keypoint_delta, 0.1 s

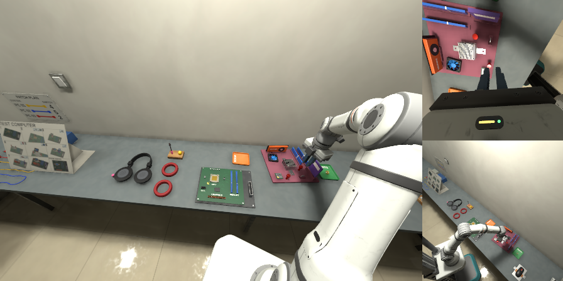R 481 560 442, 0 100 0, 25 0 -97, 14. Head 24 43. Camera 735, 0 68 73, 100 0 0

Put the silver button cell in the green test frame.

R535540512507500503496501501
